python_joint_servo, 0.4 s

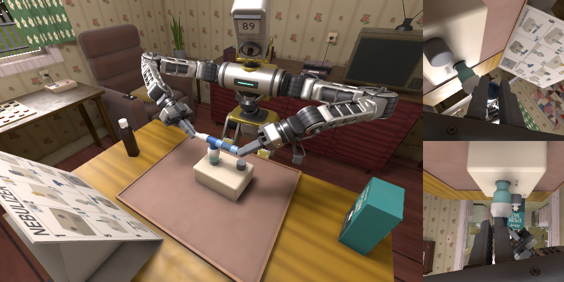R joints 113 47 -111 102 -34 32 -67, 497 -42 177, 24 84 -49, -96 12 -26, 5. L joints 108 63 -101 106 123 -37 96, 516 150 183, 45 -73 -51, 70 -6 71, 15. Torso joints 340. Base. Camera 951 299 584, -68 -40 -62, -49 87 -3
right.servo_j([1.971, 0.819, -1.936, 1.772, -0.592, 0.552, -1.162])
right.gripper.move(0.005)
left.servo_j([1.879, 1.108, -1.754, 1.845, 2.150, -0.649, 1.680])
left.gripper.move(0.015)
torso.move(0.340)
base.move(0.000, 0.000, 0.000)

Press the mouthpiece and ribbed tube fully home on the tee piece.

right.servo_j([1.969, 0.761, -1.936, 1.774, -0.596, 0.507, -1.134])
right.gripper.move(0.008)
left.servo_j([1.883, 1.061, -1.765, 1.871, 2.120, -0.614, 1.733])
